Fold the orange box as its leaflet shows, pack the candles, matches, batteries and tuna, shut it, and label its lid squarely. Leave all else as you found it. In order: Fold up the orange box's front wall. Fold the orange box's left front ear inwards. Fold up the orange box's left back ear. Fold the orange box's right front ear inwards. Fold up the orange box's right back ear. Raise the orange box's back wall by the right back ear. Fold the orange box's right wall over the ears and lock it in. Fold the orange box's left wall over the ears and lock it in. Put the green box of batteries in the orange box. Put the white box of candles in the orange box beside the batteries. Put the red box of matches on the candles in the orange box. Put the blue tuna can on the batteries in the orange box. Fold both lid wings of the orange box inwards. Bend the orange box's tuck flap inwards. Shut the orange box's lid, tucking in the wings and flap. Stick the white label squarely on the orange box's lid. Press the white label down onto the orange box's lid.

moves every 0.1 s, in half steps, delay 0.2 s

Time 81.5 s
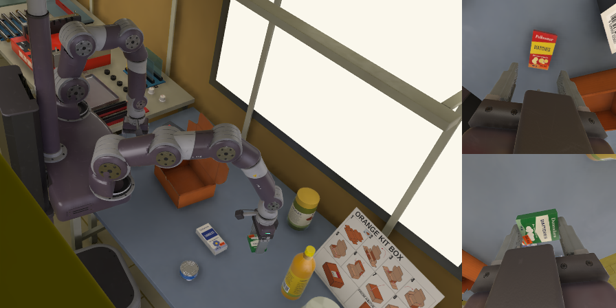C541 R577820495499600500522501402063e530709495 L456822606500600500600500509071e446696599

R457498519498486500500
R443498565500490500500
R436496586500492500500
R436496586500492502500
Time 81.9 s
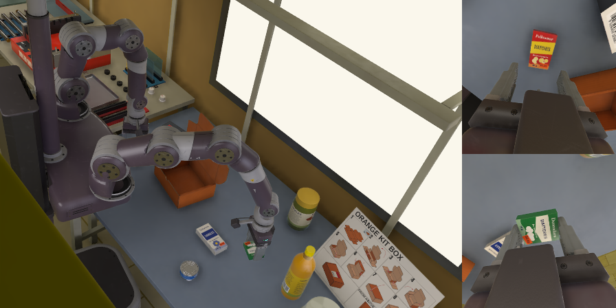C541 R571820493500600500531500405063e530706491 L456822606500600500600500508071e446696599

R438498587502492502500
R438498587502492500500
R436498586502492500500
R436498588502492500500
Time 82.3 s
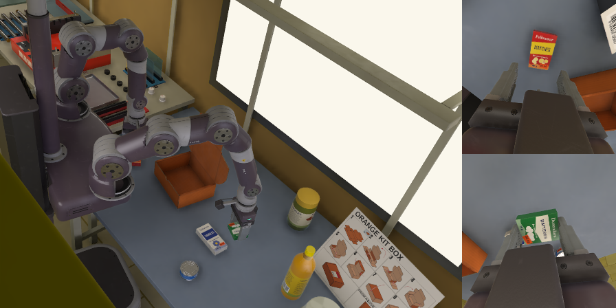C541 R558820512500600499537499407063e526701504 L456822606500600500600500509071e446696599

R436498588502492500500
R438498589502492502500
R436498588502492502500
R436498588502492500500
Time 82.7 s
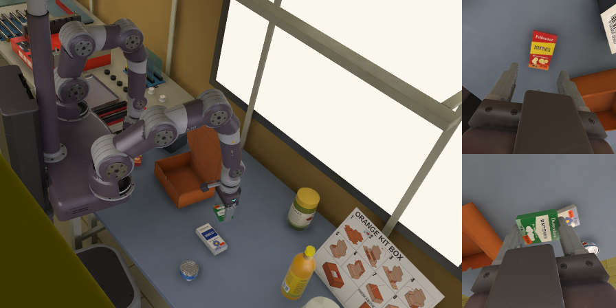C541 R544820531501600500543499410063e520697518 L456822607500600500600500509071e446696599

R436498586502492500500
R436498586500492502500
R438498587500492502500
R438498589502492500500
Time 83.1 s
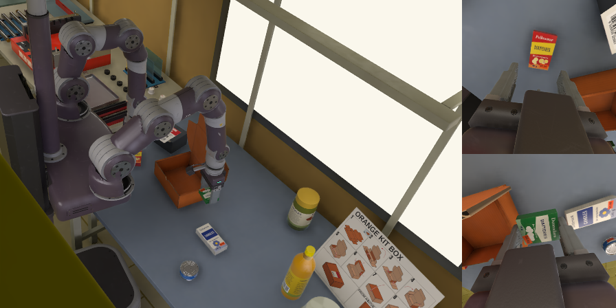C541 R531820549500600499548499412063e511697532 L456822607500600500600500509071e446696599

R434498588502492500500
R441498579502494500500
R463498550502496502500
R485498518
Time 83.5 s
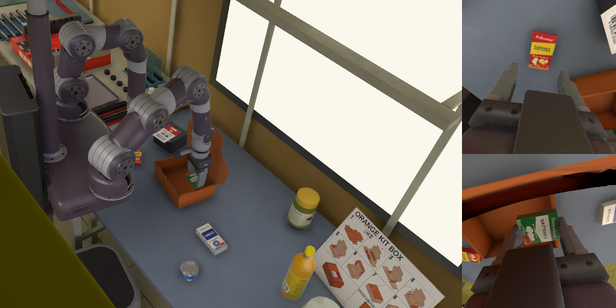C541 R517820568501600499554499416063e500698545 L456822607500600500600500508071e446696599

R498498502502500500500
hold
hold
R500534500
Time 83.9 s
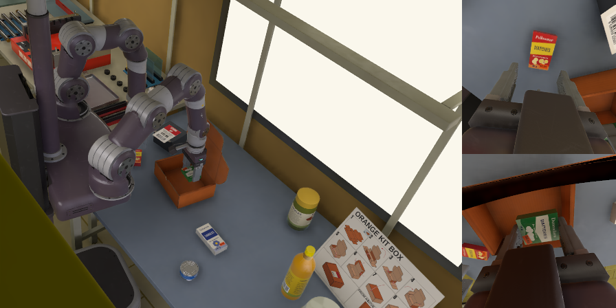C541 R515820573500600500555500416063e497698549 L456822607500600500600500508071e446696599

R500572500
R502586498
R500580498
R498560498
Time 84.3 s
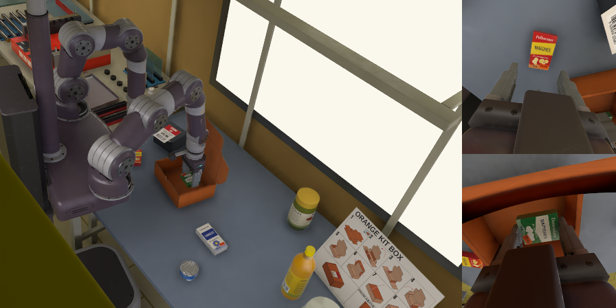C541 R515830573500600499555500416063e499706551 L456822607500600500600500508071e446696599

R498538500502500498514
R498516500
R498504498500500500500
hold
